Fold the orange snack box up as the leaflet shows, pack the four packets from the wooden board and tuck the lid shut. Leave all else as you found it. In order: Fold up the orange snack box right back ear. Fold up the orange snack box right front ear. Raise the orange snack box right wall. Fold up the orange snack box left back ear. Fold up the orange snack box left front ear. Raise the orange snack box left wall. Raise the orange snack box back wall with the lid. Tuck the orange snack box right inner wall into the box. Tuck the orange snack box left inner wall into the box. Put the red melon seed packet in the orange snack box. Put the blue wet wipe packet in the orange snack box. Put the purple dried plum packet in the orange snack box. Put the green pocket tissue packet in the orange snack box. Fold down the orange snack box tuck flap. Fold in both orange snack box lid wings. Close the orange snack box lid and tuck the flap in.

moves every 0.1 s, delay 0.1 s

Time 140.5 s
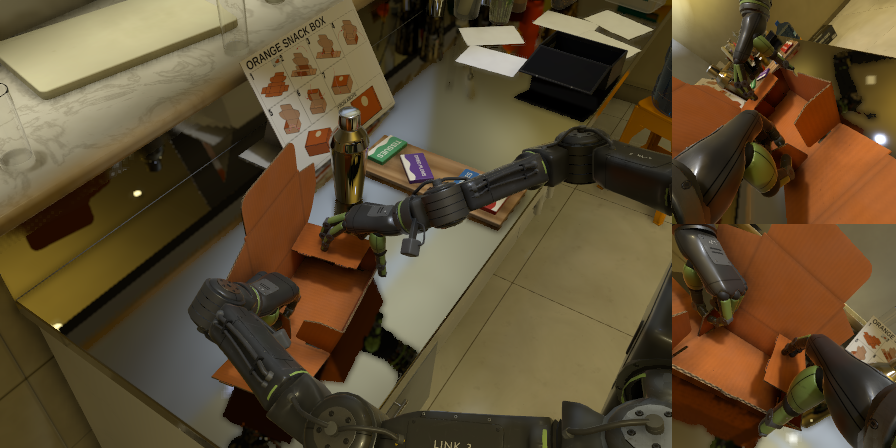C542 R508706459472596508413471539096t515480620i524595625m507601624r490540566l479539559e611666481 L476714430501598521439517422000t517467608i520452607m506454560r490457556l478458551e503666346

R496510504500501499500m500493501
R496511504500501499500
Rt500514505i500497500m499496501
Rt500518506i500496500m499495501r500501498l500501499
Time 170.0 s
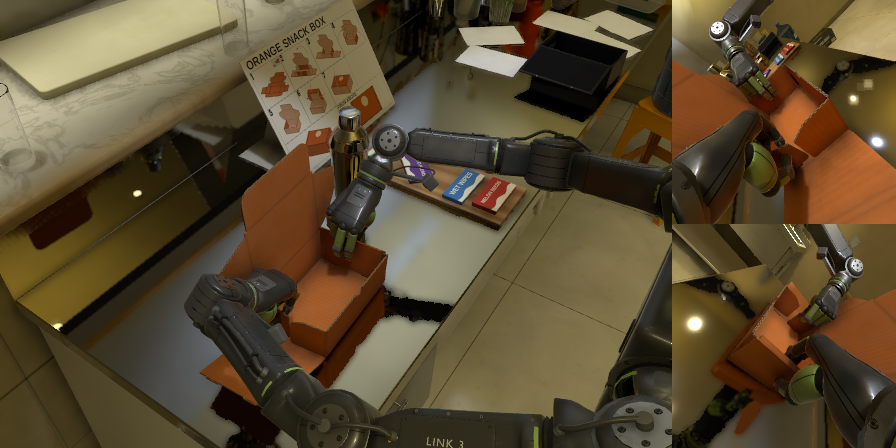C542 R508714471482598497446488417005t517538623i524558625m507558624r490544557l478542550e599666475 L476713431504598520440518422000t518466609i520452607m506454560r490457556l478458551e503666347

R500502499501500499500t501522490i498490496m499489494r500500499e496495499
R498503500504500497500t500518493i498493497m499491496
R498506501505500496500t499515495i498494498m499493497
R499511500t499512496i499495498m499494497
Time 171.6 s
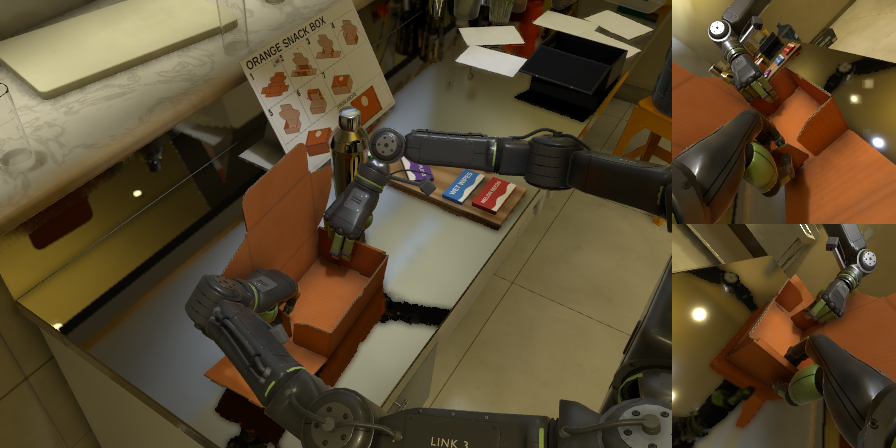C542 R507716471483598505447495416006t517534624i523555624m506556623r490543554l478542550e597664474 L477713431504598520440518422000t518466608i520452607m506454561r490457556l478458551e503665347

R502524501t499506499i501502501m500502501
R502525502r500500503l500499501
Rt499506499i500502501m500502501r500499504l501499502
Ri500501500r500499505
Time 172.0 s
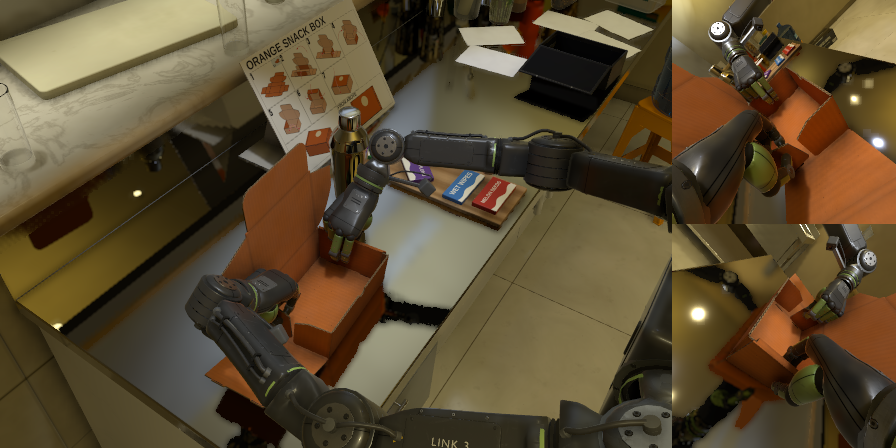C542 R506716471482598505447494416011t516532625i523558625m506558624r490543552l478542550e596665474 L477713431504598520440518422000t518466608i520452607m506454561r490457556l478458551e503665347

Rt499506498r500499506l501499502
Rl501499502
R499501502500500500500r499499507 L499501502500500500500
hold
Rl500500501
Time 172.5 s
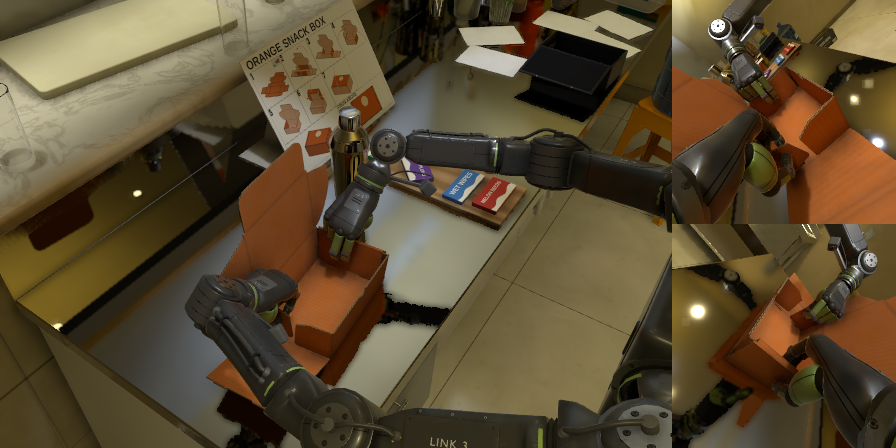C542 R506715471481598506447495415012t516532624i523559625m506559625r490541557l479540553e598665475 L476713431504598520440518422000t519466608i520452607m506454560r490457556l478458551e503665347

Rr500500503
Rt500506499
hold
Rr500500503
R501502498t501516495i499495499m499495498
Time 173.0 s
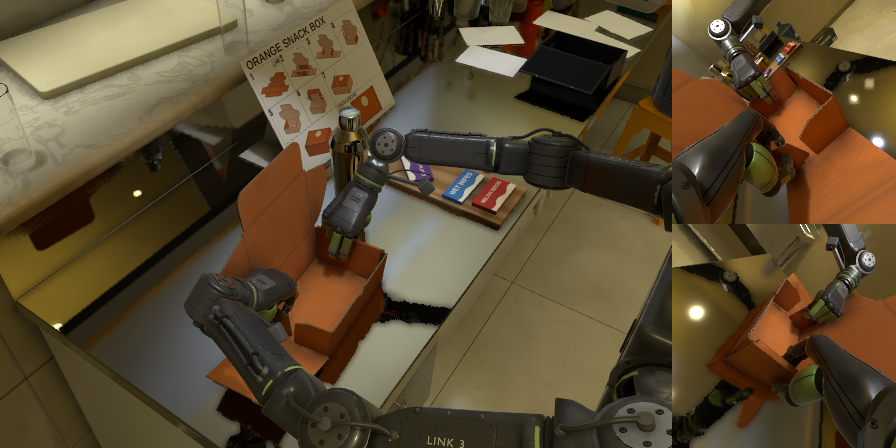C542 R506715472481598505447494416012t515532625i523559625m506559625r490542557l478540554e597665475 L476713431504598520440518422000t519466608i520452607m506454560r490457556l478458551e503665347

R501501498t503527489i498490496m499489495r500500502
R501499498t504535483i498486494m499486492r500501501l501501499
R500498498m500490494r500501499l501501498 Lt500479485i504514487
R500497498t505534483m500491495
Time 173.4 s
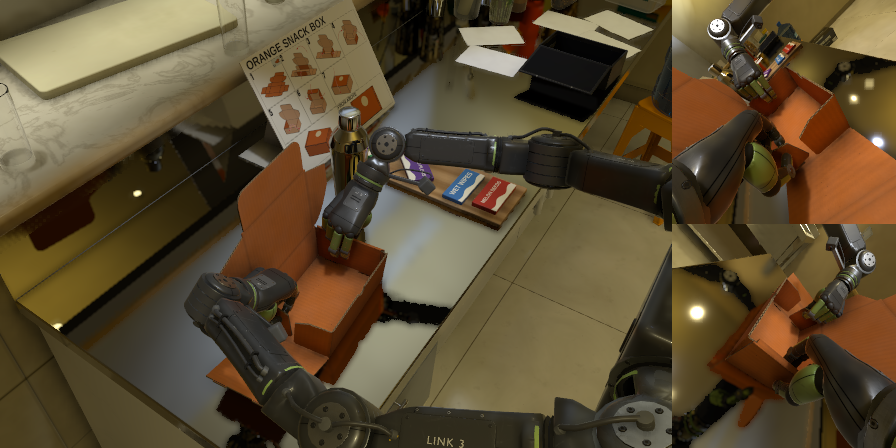C542 R506715472481598505447494416004t515535624i522553623m506554623r490542558l478541554e598665475 L476713432504598520440518422000t519466608i520452607m506454560r490457556l478458551e503665347

Ri498491497r500500499l500501498
Rr500500499
hold
Rt504533484i498490496l500500499
hold
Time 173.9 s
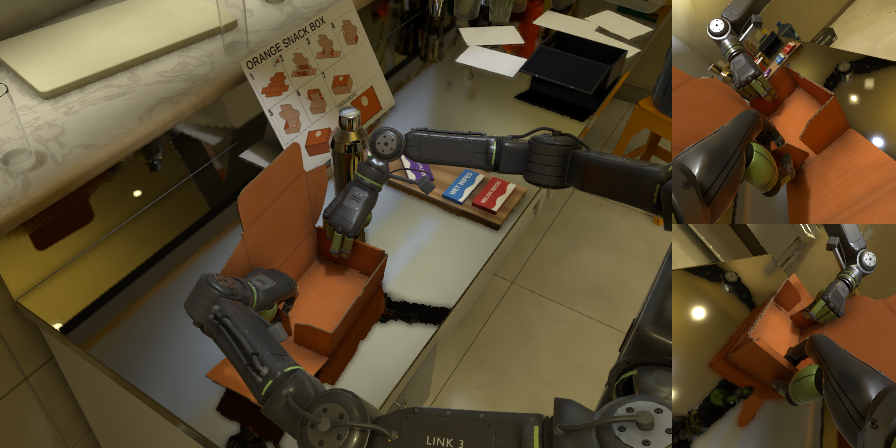C542 R506715472482598505447495416004t516536624i523554624m507555623r490544556l478542551e598664475 L476713431504598520440518422000t519466608i520452607m506454560r490457556l478458551e503665347

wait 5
R499504498t503530486i499492496m498492496
R499511498t502526489i499494497m498494498
R500518498t502523491i499496499m499496499
R500523498t501520493r500499500
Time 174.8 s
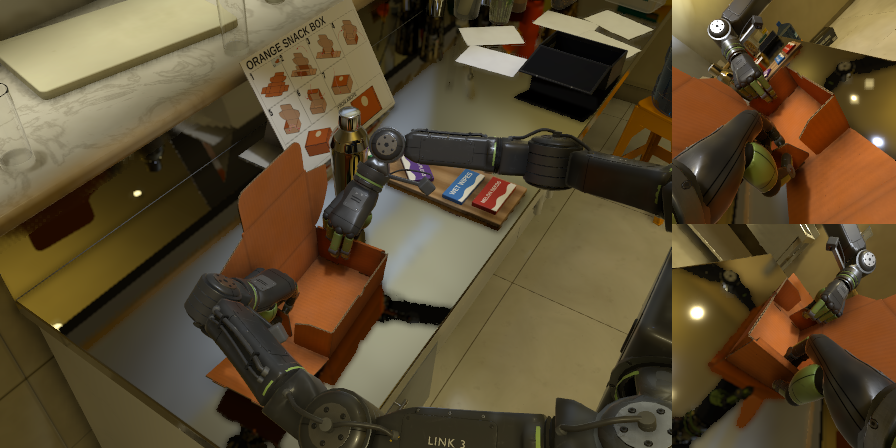C542 R506716472481598505447494416004t516535624i523553623m506554623r490544556l478542551e597665475 L476713431503598520440518422000t519466608i520452607m506454560r490457556l478458551e503665347

R500524498t501519493i499497499m500497498
Rt501518494i500498499m500498499
Rt501518494i500499499
Rt500518495
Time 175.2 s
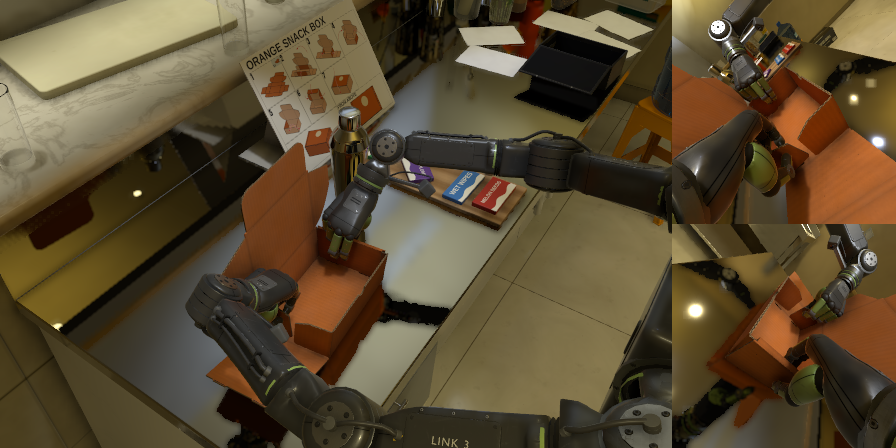C542 R506716471480598506447494415005t516533624i522553623m506554622r490544555l478542551e597665474 L476713431503598520440518422000t518466608i520452607m506454560r490457556l478458551e503665348

Rt500517495m500499500
hold
hold
R502522499t500516495i500501500m500501500
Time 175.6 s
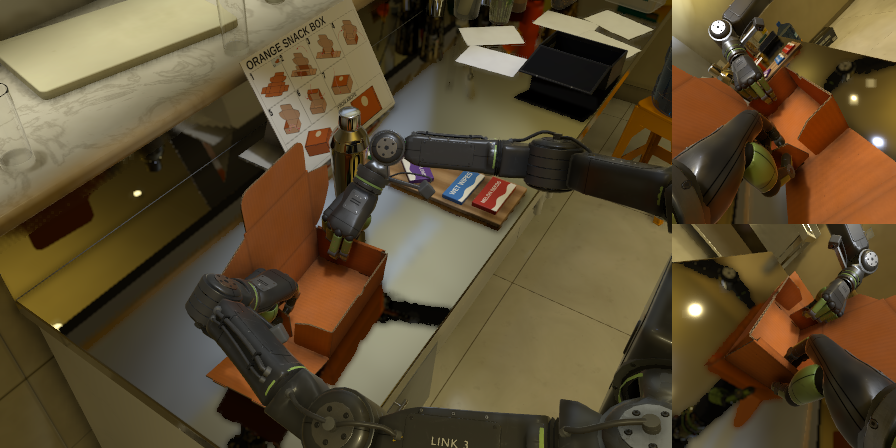C542 R505716471479598507447495415006t516532625i522553623m506553623r490543554l478542551e597665474 L476713431503598520440518422000t518466608i520452607m506454560r490457556l478458551e503665347

R502523499t500513496i500502501m500502501
R502524499t500512497i501503501
Rt500511497i501503501m500502501 Lt500479486i504515486
R503524500t500510498m500502501r500500503l501500501
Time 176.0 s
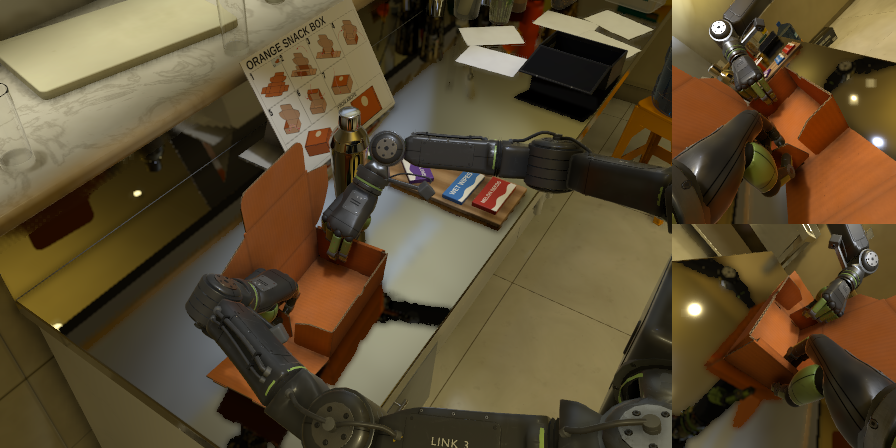C542 R505716471479598507447495415009t516531625i523555624m506555623r490543553l478542551e597666474 L476713431503598520440518422000t518466608i520452607m506454560r490457556l478458551e503665347

Rt499510498i500502501r500500504l501499501
Rt499510498r500499505l501499502
Rm500501500l501499502
R499501501500500500500t500510498r500499506 L499501501500500500500
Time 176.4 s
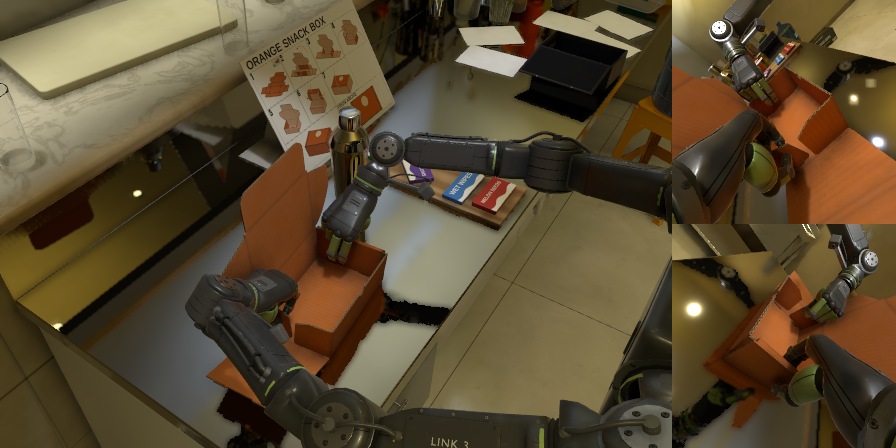C542 R505716471479597507447494415013t516529625i523557625m506557624r490542553l478541552e597666474 L476713431504598520440518422000t518466608i520452607m506454560r490457556l478458551e503665347

Rl501500502
hold
Rr500500503
hold
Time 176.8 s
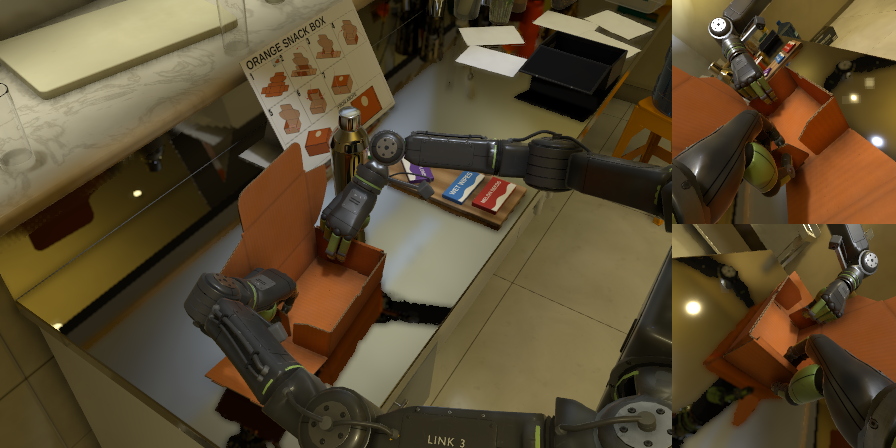C542 R504716472478597508447495415011t516531625i523557625m506557624r490542557l479541554e598666475 L476713431503598519441517422000t518466608i520452607m506454560r490457556l478458551e503665347

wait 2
Rt499507498r500499503l500499500
hold
R500503499t500512496i500498499m500498499l500499501
R500501499t501523491i499493497m500493497
R500499499t503534485i498487495m499488494r500500502l501501499
R500498498t503536483i498488495m499489494r500501500l501501498
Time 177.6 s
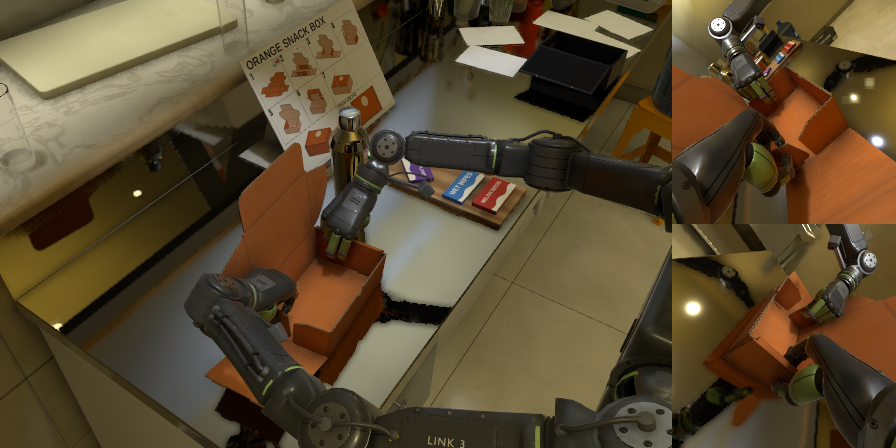C542 R505716472478597507447494415007t516533625i523555624m506555623r490542558l478540555e598666475 L476713431503598519440517422000t518466608i520452607m506454560r490457556l478458551e503665347

R500497498t504536483m499490495r500501499
R500496498m500490495l500501498
Rr499500499
hold
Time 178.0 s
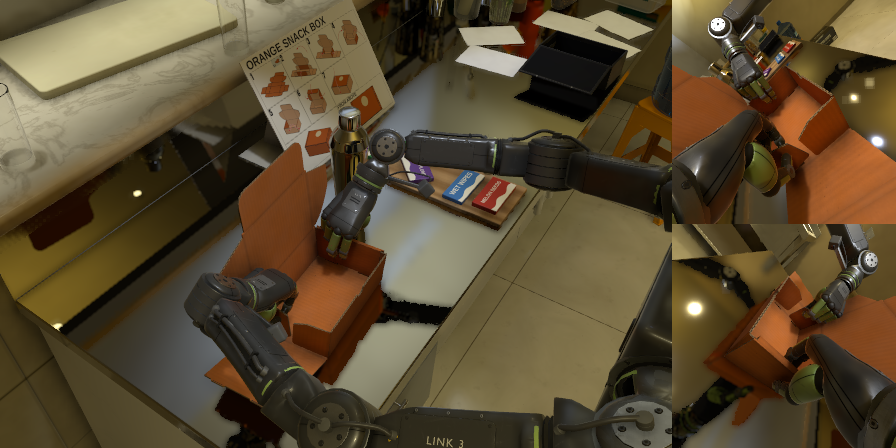C542 R505716472479597507447495415004t516534624i523553623m506554623r490543557l479541553e598665475 L476713431503598519440517422000t518466608i520452607m506454560r490457556l478458551e503665347

R499497498l500500499 Lt499479486
hold
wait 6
R499498500494500498500t503532485i498491496m498491495r500500499
R500500501489499497500t502528488i499493497m499493496
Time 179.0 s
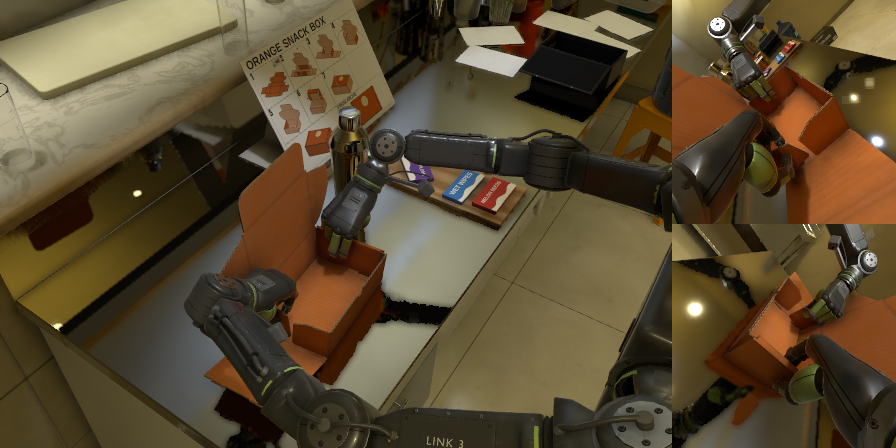C542 R505716472479598507447495415004t516535624i523553623m507554623r489543556l478541551e598665475 L476713431503598519441517422000t518466608i520452607m506454560r490457556l478458551e503665346

R500506500491499498500t502525490i499495498m499494497
R500513499t502523491i499497499m500496498
R501519500t502522492i499498499m500497499
R501524500498501498500t502521493m500498500
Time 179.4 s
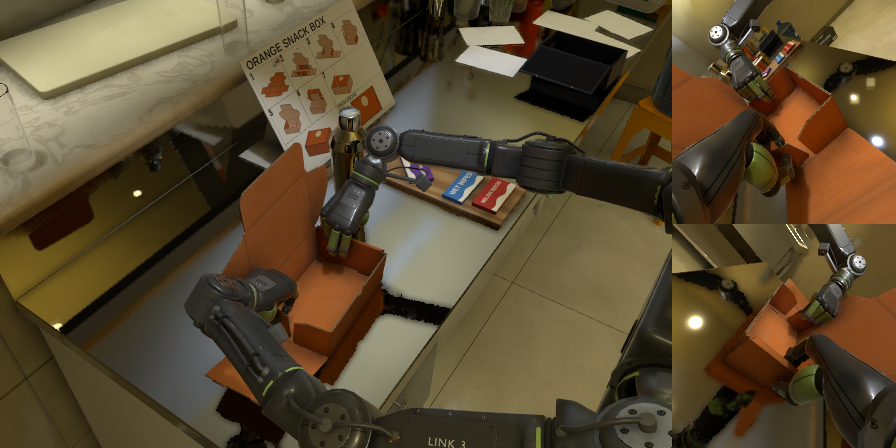C542 R505716472481598498448488415005t515532625i523552623m506553622r489544556l478541551e594665472 L476713431503598519440517422000t518466608i520452607m506454560r490457556l478458551e503665347

R501524500m500499499
Rt501520494i500499500m500499499
hold
Rt501520494
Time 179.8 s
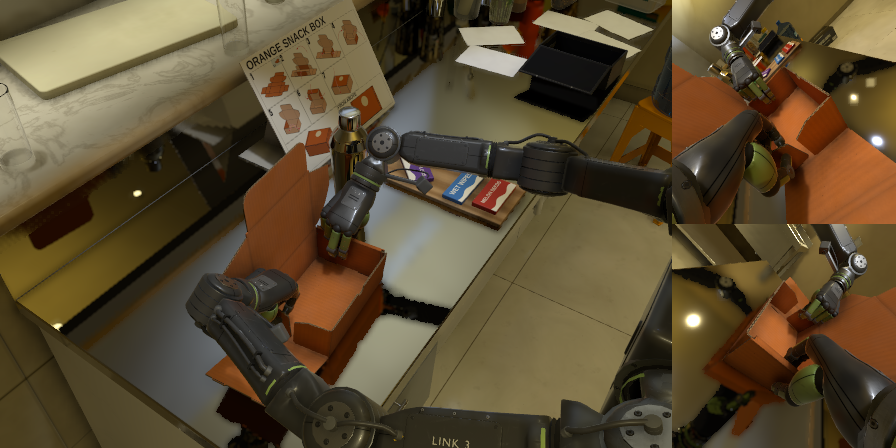C542 R505716472480598499448488415006t516531625i522552623m506553622r489544555l478541551e593665471 L476713431503598519440517422000t518466608i520452607m506454560r490457556l478458551e503665348

Ri501500500
Rt501519494
hold
Ri499500500
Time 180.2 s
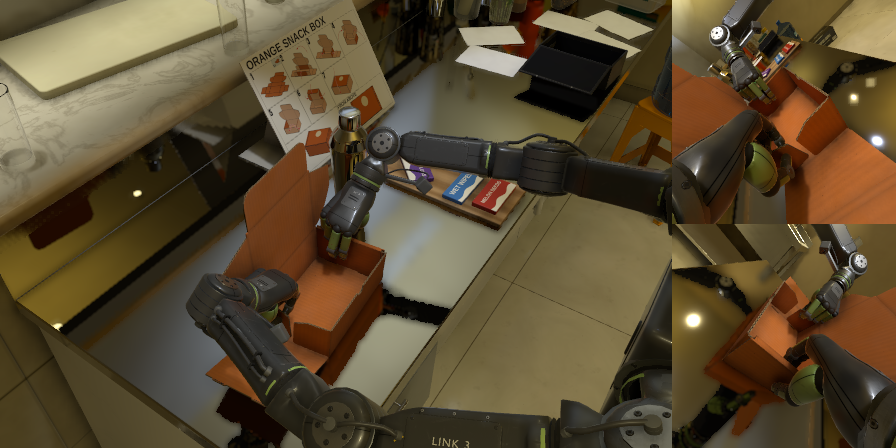C542 R505716472480598499448488415006t516531625i523552623m506553622r489544555l478541551e593665472 L476713431503598519440517422000t518466608i520452607m506454560r490457556l478458551e503665347

Rm500500501
hold
hold
Rm500499499
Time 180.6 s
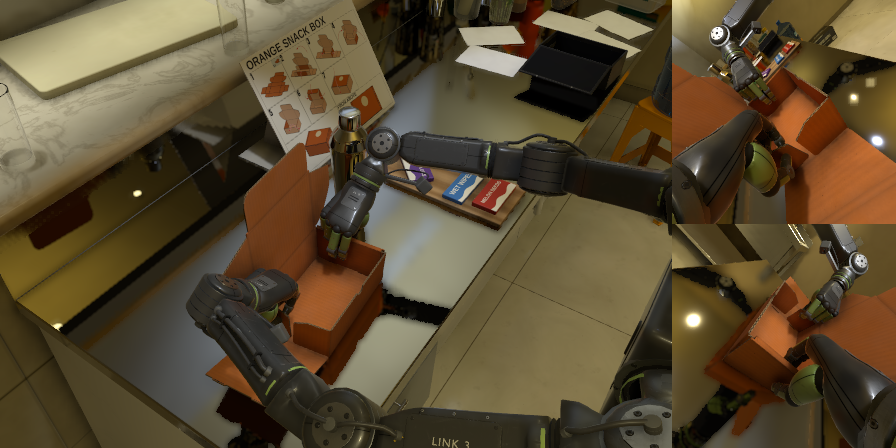C542 R505716472480598499448488415007t515531625i522552623m506553623r489544555l478541551e593665471 L476713431503598519440517422000t518466608i520452607m506454560r490457556l478458551e503665347

hold
hold
hold
hold
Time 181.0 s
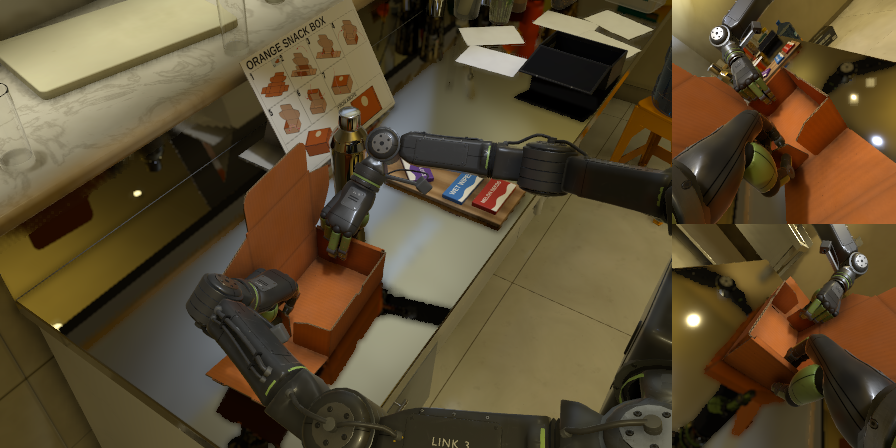C542 R505716472480598499448488415006t515531625i522552623m506553623r489544555l478541551e593666471 L476713431503598519440517422000t518466608i520452607m506454560r490457556l478458551e503665347

hold
hold
hold
hold
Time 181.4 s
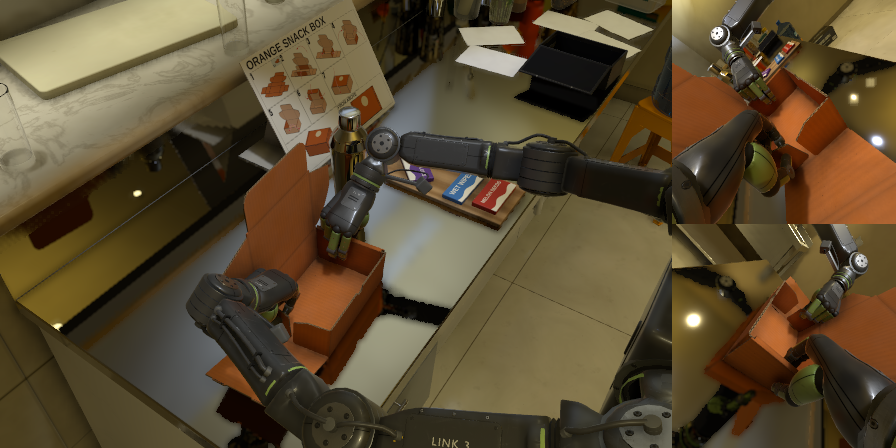C542 R505716472480598499448488415006t515531625i522552623m506553623r489544555l478541551e593666471 L476713431503598519440517422000t518466608i520452607m506454560r490457556l478458551e503665347

hold
Rt501521494i500499500
R501518499499501495500t503531488i499494497m499494497r500499502l501500501
R500513498502501493500t504538483i499490496m499491495r500499501
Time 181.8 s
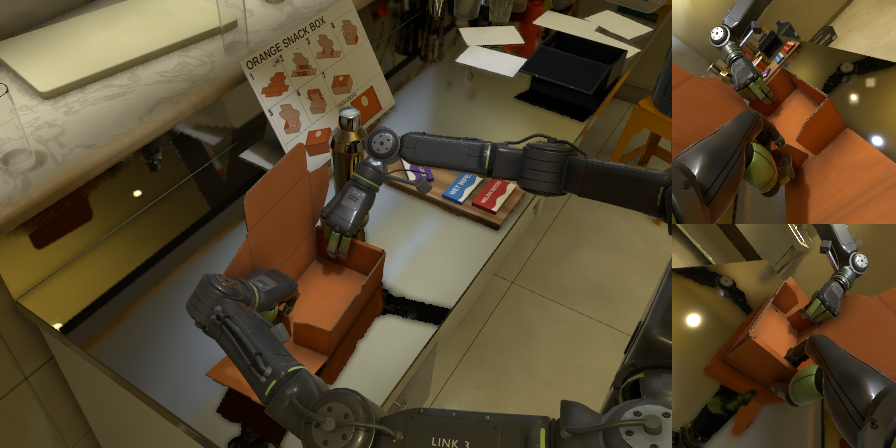C542 R505716472480598499448489415006t515531625i522552623m506553623r489544555l478541551e593666471 L476713431503598519440517422000t518466608i520452607m506454560r490457556l478458551e503665347

R500512497502501494500
Rt505537483i498491496
hold
hold
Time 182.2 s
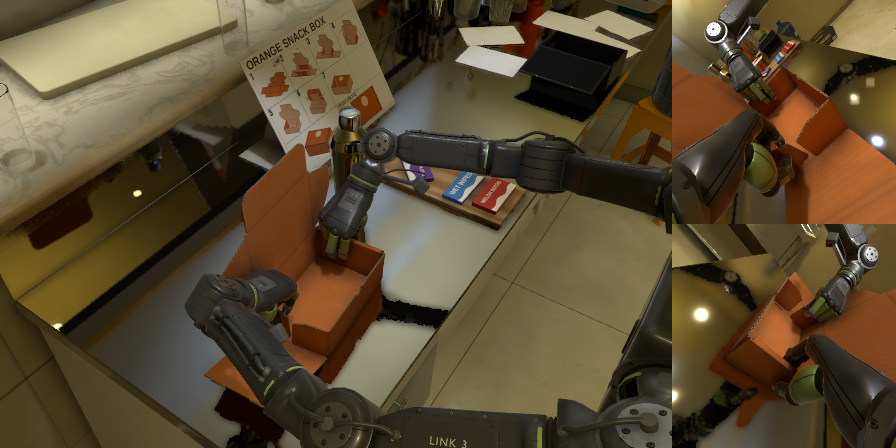C542 R505716472484599504447495415004t515533625i523551623m505552623r490543555l478541551e593664472 L476713431503598519440517422000t518466608i520452607m506454560r490457556l478458551e503665347

hold
Ri499491495 L502499500t499484490i503512489
Lt499494497i501505497m500500501
Lt500501500i500499500
L501500500t500503500i499497501
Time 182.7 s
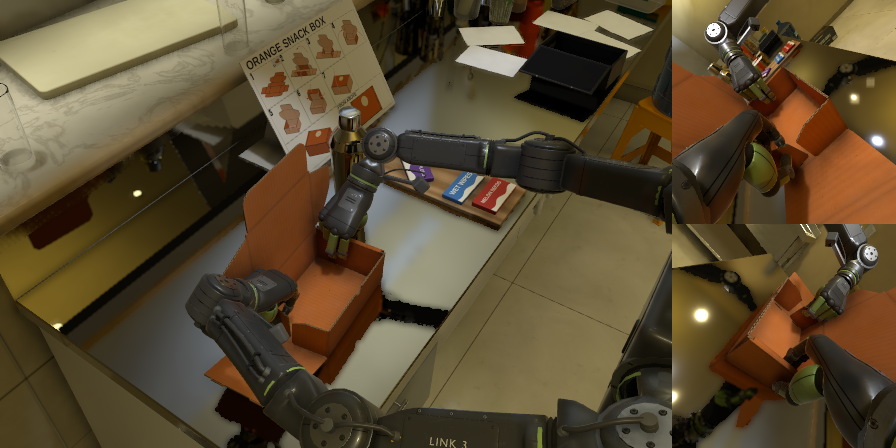C542 R505716472484599504447495415004t515533625i522552623m505552623r490543554l478541551e593664472 L476713431503598519440517422000t518466608i520452607m506454560r490457556l478458551e503665347

R500513498 Lt500505500i499495501
R500513498498500498500 Lt499515498i497481500m500501502r500502504l500501501
Lt498519503i497473500m500501505r500501503l501502505
Lt498515502i497478499m500501506r500502507l500501504
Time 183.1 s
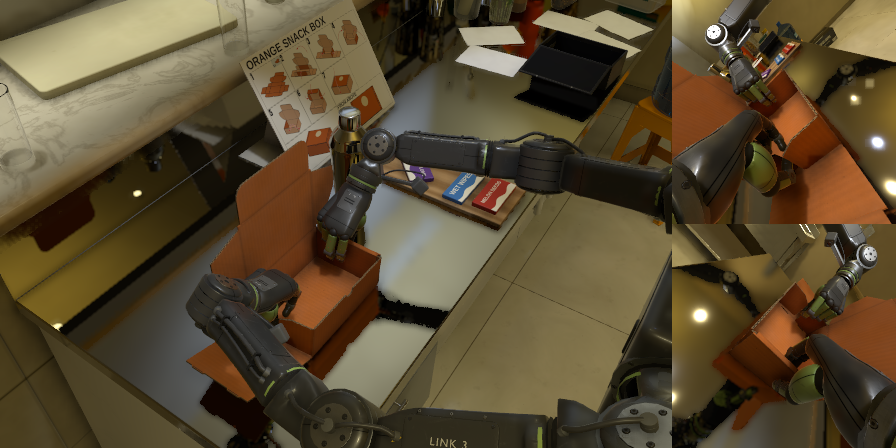C542 R504716471484599504447495415003t516535624i523554623m505553623r490543554l478541551e592664471 L476713431504598520440518422015t517477608i518439608m506455562r490458558l478459552e503666347

Lt500504498m500502508r500501504l500501503
Lt500498496m500501508l500500502
Lt500497497r500500502
Ll500500502
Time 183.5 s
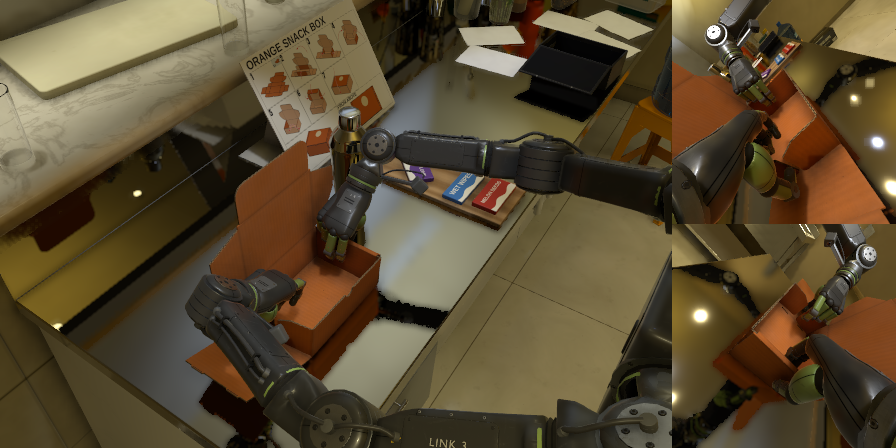C542 R504716471484599503447495415003t516535624i523554623m505553623r490543554l478541551e592664471 L476713431504598520440518422031t516485608i516422608m506457571r490459562l478460556e503666347

Lm500500502r500500502
Lm500500501r500500502l500500502
hold
Lr500501501l501500501
L500497500r500501501
L501486499497497503500l501501501
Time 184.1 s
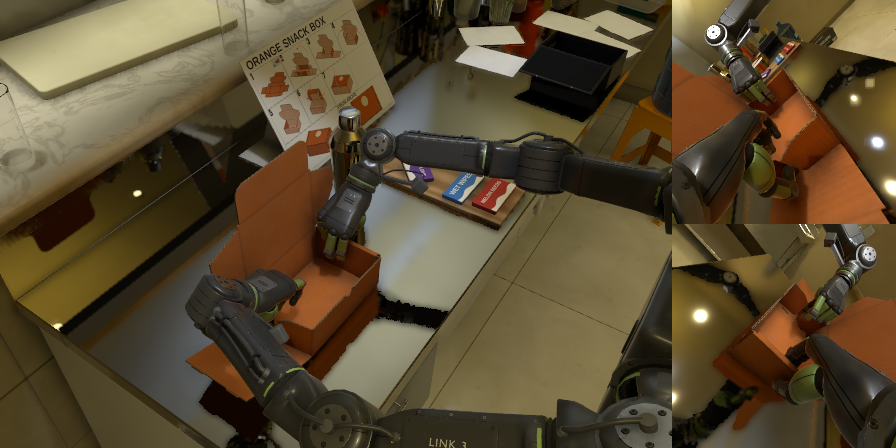C542 R504716471484599503447494415003t516535624i523554623m505553623r490543554l478541551e592664471 L476713431504598520440518422030t516484607i516422608m506456574r490460566l478460559e503666347

L503473498494495506500
L503467496494494507500
L503469495494492506500t499504505i499495507
L503475491496489503500t500508513i499486517
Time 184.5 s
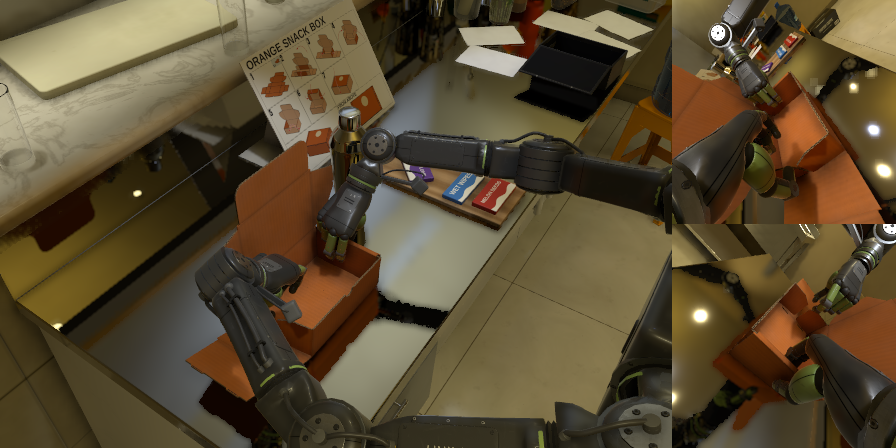C542 R504716471484599503447494415003t516535624i523554623m505553623r490543554l478541551e592664471 L477702429494599512446507416030t516484607i516422608m506456574r490460566l479461560e500661341

L503483487499487499500t500519516i500473514
L502491483501485495500t500524511
L501496481502484492500t500517504i501489500e498501469
L501498481503484492500t500509500
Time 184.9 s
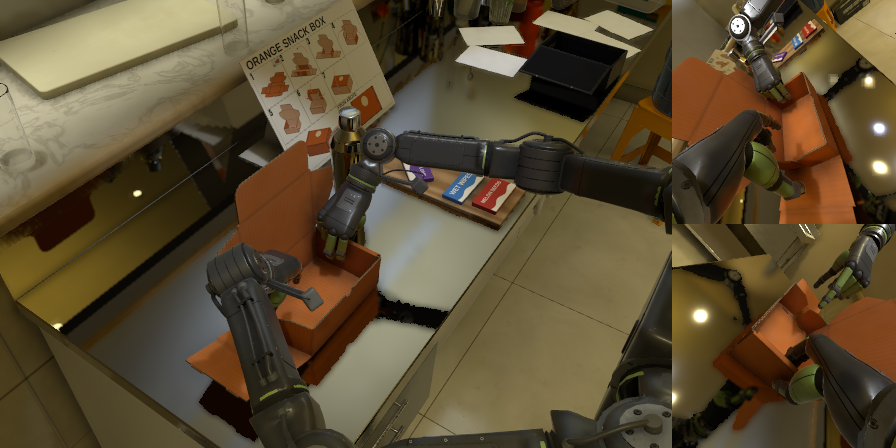C542 R504716471484599503447494415003t516535624i523554623m505553623r490543554l478541551e592664471 L478696423494599509465507407066t515506624i515395624m506456574r490460566l479461560e498659330

L502499482504484492500t500504499
L502499483504484492500
L502498483503484492500
L502498483503484492500
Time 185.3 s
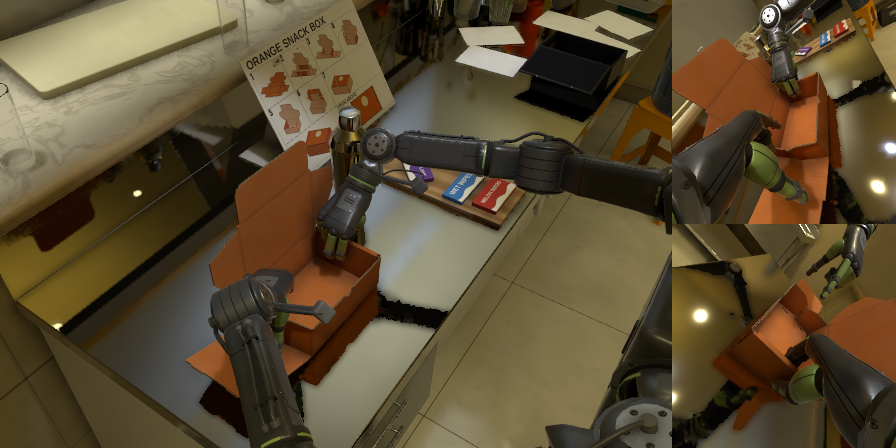C542 R504716471484599503447495415003t516535624i523554623m505553623r490543554l478541551e592664471 L479695415503599515490515402072t515512623i515394624m506456574r490460566l479461560e498660316

L502499483503484492500
L501499482503484492500
L502499483503485492500
L502499483503484493500
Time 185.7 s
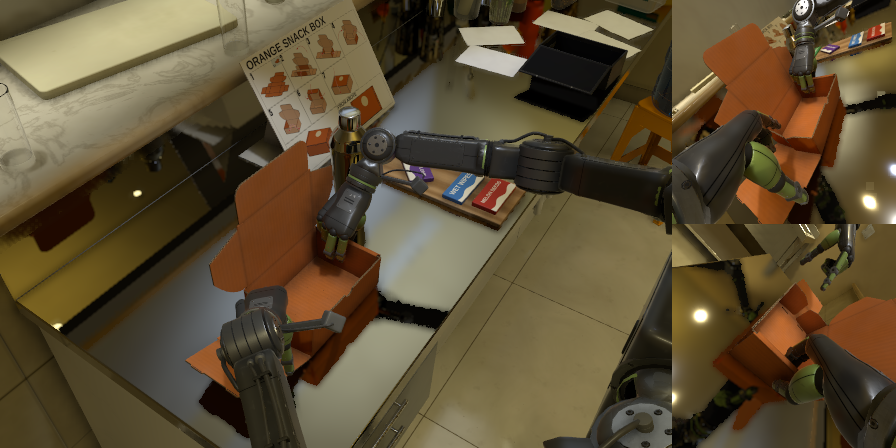C542 R504716471484599504447495415003t516535624i523554623m505553623r490543554l478541551e592664471 L479695407511597521517519403072t516513623i515394624m506456574r490460566l479461560e500660304

L502499483503484493500
R504513500 L502498482503484492500
L502498482503484492500
L502499482503484492500e509491477
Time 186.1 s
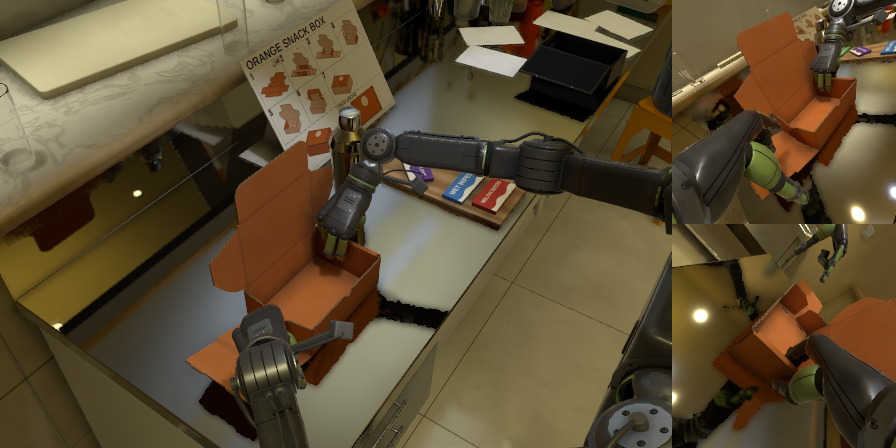C542 R504716471484599504447495415003t516535624i523554624m505553623r490543554l478541551e592664471 L480694399515594530542521412072t516513623i515394624m506456574r490460566l479461560e504659292

L503499483503484492500
R503514500 L503499482503485492500
L503499483503486493500
L502499490501491496500
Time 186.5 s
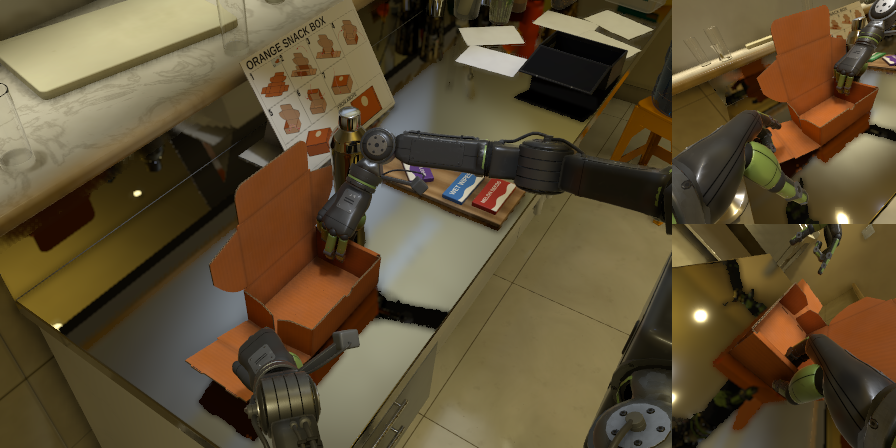C542 R504716471484599504447495415003t516535624i523554623m505553623r490543554l478541551e592664471 L481694391518590539564519426072t516513623i515394624m506456574r490460566l479461560e508656282

hold
hold
L500500502500500500500
hold
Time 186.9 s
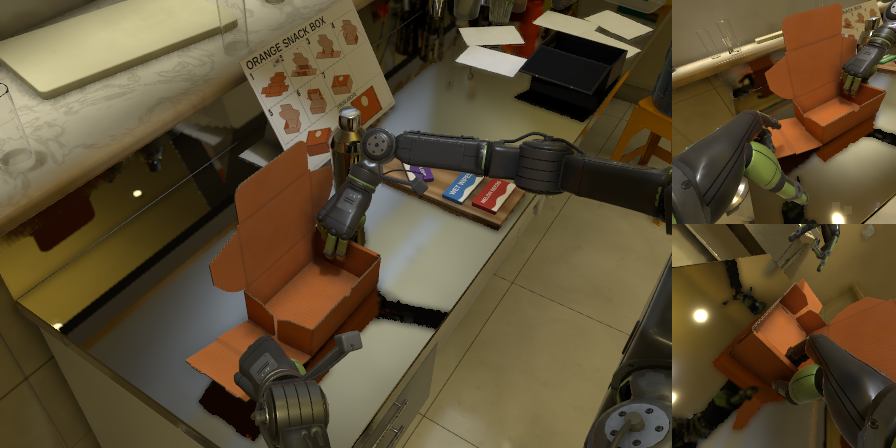C542 R504716471484599504447495415003t516535624i523554623m505553623r490543554l478541551e592664471 L482694389518590540569518430072t516513623i515394624m506456574r490460566l479461560e510655279

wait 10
Li501500500m500500505
Li504500500m499494525
Li507500500m499469545
Li507499500m500443543
